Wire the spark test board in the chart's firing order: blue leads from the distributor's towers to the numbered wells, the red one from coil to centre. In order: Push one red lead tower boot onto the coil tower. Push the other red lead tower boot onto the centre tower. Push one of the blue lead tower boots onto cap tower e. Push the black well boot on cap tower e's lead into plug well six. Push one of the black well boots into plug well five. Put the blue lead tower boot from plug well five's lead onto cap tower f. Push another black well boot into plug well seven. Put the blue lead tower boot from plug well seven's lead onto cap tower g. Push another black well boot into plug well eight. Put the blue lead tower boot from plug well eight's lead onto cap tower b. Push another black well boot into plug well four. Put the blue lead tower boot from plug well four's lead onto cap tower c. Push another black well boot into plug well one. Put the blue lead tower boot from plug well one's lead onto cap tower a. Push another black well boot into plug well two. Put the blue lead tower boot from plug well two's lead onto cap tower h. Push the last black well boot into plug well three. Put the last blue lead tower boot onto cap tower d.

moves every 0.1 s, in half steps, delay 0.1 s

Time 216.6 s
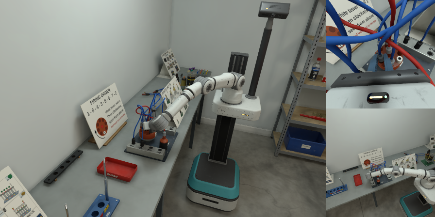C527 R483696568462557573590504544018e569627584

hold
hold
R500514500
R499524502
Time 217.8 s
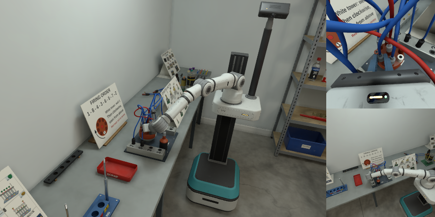C527 R483699568462557573590504544018e568630584

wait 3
R500496500
hold
hold
R500496500500500500510
R500498500500500500509
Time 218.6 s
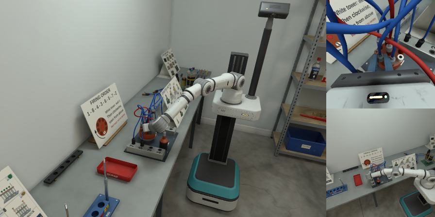C527 R483699568462558572590504544018e568629584

R501496496
R503494492
R511488483
R518478473
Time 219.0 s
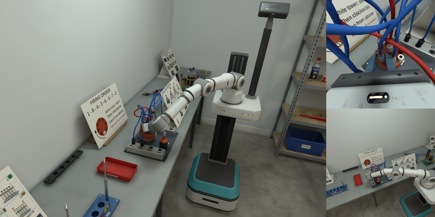C527 R483698567462558572590504544026e569630583

R522470461
R525462454
R528458446
R526452442499498502500
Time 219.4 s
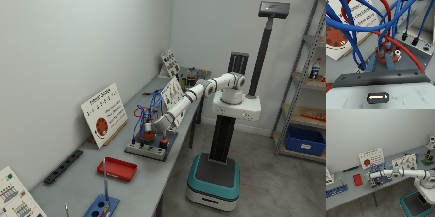C527 R488691559462558572590504544027e573631580

R500446444491492508500
R464440448481484518504
R431428452471476525500
R418416453463470529500
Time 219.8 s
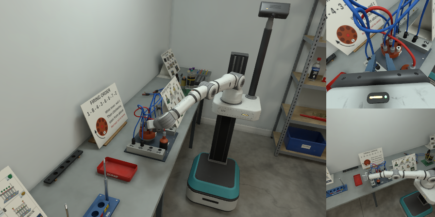C527 R485680547452560564585515550027e575627578

R412406463457468530500
R413402482457470527500
R418408518459476524500
R427420553463482519500
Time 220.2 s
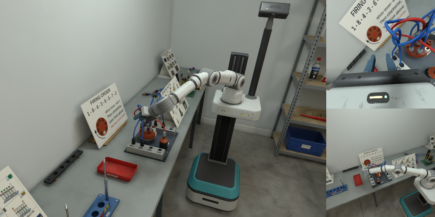C527 R468661542430562534568546557031e574604587

R440442588470492513500
R450462608478500506500
R462482619486506502500
R471492624490508500500
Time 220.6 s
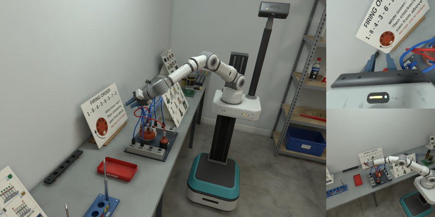C527 R456651559423561519562561550031e572586603

R482500629493512500500
R486504630494514498500
R492510630495516496500
R496512628496516495500
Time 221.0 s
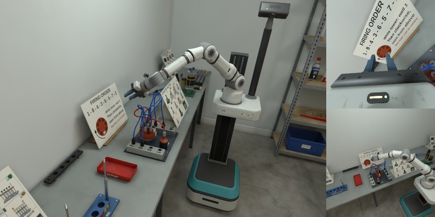C527 R452651585426563522566563541031e571578615

R502514630496518495500
R506516630496518495500
R509518630495518496500
R512520620497516498500
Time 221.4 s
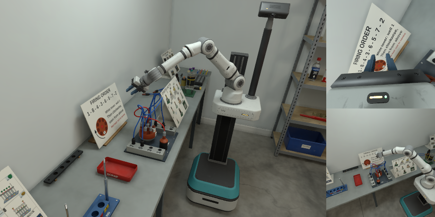C527 R453654612431566529572562531031e571573626

R509512577500512497500
R504506531
R500500500
R500500497500500500500
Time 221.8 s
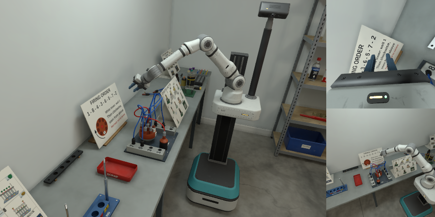C527 R454657625434567533575561526031e571571630

R501500508
R508508552498508499500
R516516598497516498500
R521522624494520498500
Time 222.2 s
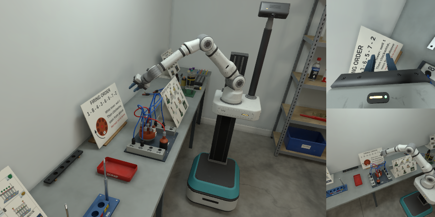C527 R455658631435568535576561523031e571570634

R526524628492520497500
R528526625492520497500
R531526624493522500500
R532526623492522501500
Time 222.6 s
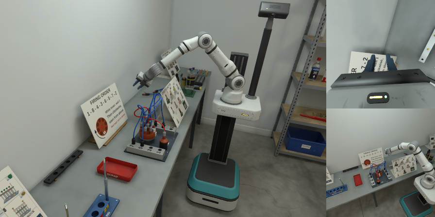C527 R461663657442571540579560509031e571568644

R532528623490522500500
R532530623489522502500
R532532623488524503500
R530534619485524506500
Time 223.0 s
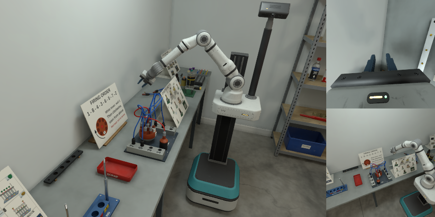C527 R467669682447573543578561492031e571567656

R529536617483524509500
R523538618479524511500
R519540617475524513500
R513542618471524518500
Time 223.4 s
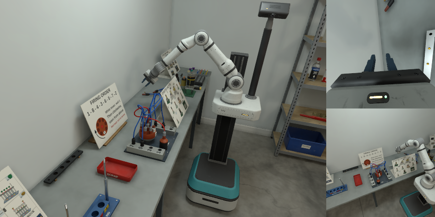C527 R473676706450576542571564470031e570570669

R510546616469524521500
R505548615465524523500
R502550612459524524500
R502554612453522525500
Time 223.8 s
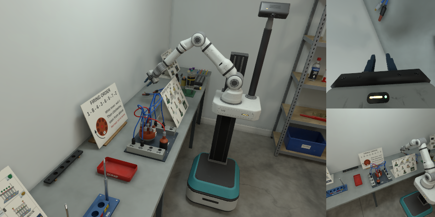C527 R475686730445577532554563444031e569578686

R504556614449522527500
R512562610443520525500
R518564605439520524500
R530566593437518520500
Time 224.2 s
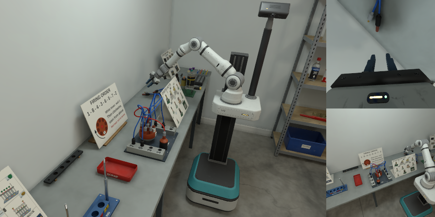C527 R477698752435574513534544417031e570593707

R537566584438516515500
R539566565444512510500
R530564546455508506500
R507554523472504504500
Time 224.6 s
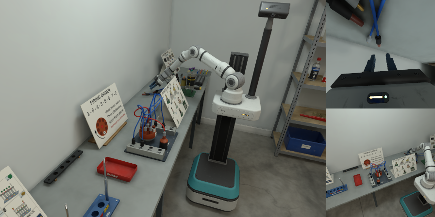C527 R484712768428569490522509403031e574612723

R488542506487502500500
R484522498496502499500
hold
hold
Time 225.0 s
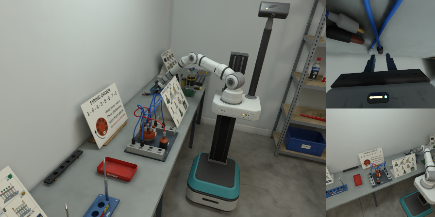C527 R483719769428567485520499402031e573620725

hold
R484520495502500501500
R470538493500500503500
R464544491
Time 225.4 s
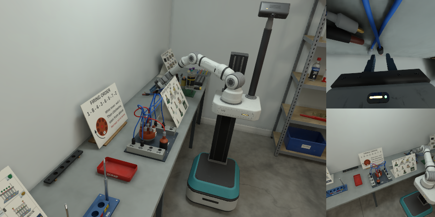C527 R481721769427567485520500402031e572625725

R468532493
R476520495
R485516496
R491506498
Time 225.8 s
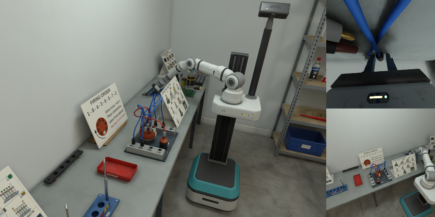C527 R475728768427566485520500402031e569632723

R496504499500500500470
hold
R497504498
hold
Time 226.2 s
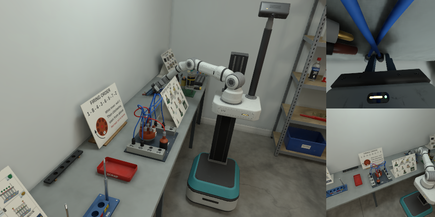C527 R475728768427566486519500402021e569632723

hold
hold
hold
hold
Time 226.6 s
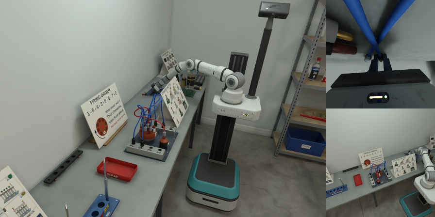C527 R474728768426566486520501402013e569632723

R505478496
R506450495
R501412486499496502500
R491396468498490503500
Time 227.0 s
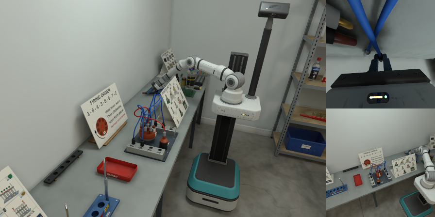C527 R475719766426566485520500402013e570624723

R476386449498486506500
R470386434498484506500
R467388425497482508500
R468390423495480506500
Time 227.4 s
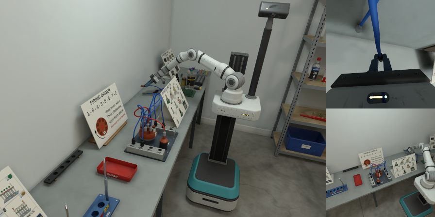C527 R470696754426563476531500405013e570607716

R469394419495480506500
R473394414496480505500
R476396409496480505500
R479396409496480505500
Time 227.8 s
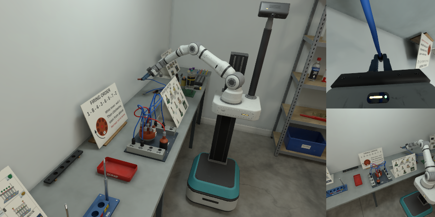C527 R464675737428559464543499410013e570594708

R482398411495480506500
R486398409496478505500
R492400406496478505500
R493400404496478505500
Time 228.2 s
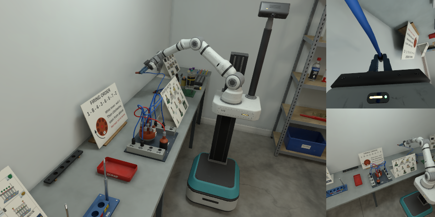C527 R461654719432555453556498417013e571583699

R497400405498478503500
R499400406496478502500
R503400404497476500500
R507402405499476502500
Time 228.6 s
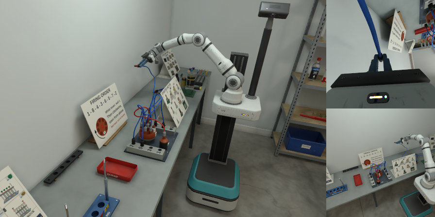C527 R461634699439553441568498427013e573575690

R510400404500476500500
R514402405500476497500
R518402408501476496500
R521404410504476495500
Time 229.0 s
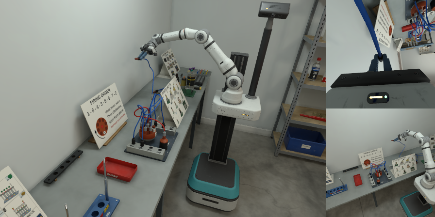C527 R463614680450554432579497439013e576568682

R526402409506476495500
R530402412508478493500
R536402414509478492500
R540404418511480488500
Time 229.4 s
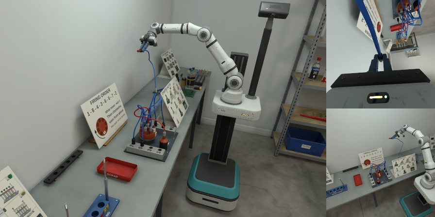C527 R469594662464560429588496452013e578564674

R546406420515482487500
R551408420518486483500
R557412422522490481500
R564416423526496479500
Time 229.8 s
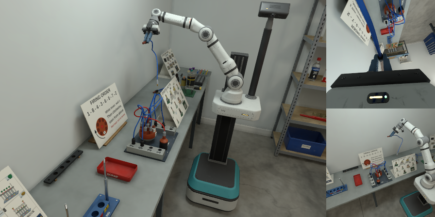C527 R479576646478572434591492460013e578562666

R571428421529504475500
R574448416531510469500
R568496408531512463500
R554544406526512459500
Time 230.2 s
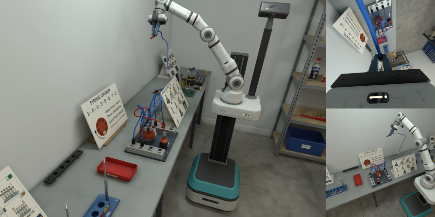C527 R493566629491587452586482453013e579561654

R544584413518510461500
R540602425512506464500
R542610439507502468500
R543606447506500472500
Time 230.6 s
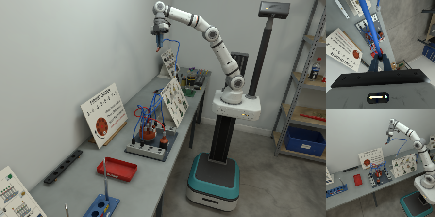C527 R502585613512591461577466446013e583558646

R544594456505500476500
R543576460506500479500
R537546465504500485500
R527520468503500490500
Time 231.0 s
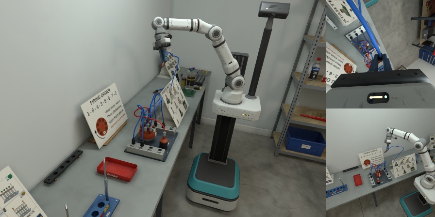C527 R510601604526590464571457445013e586556642

R516502479
R506500492
hold
hold
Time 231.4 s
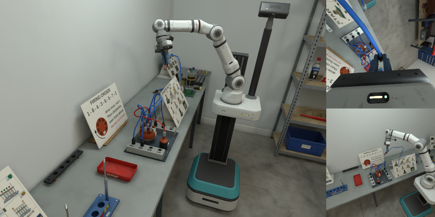C527 R512601601528589464571456445013e587556641

hold
hold
hold
hold
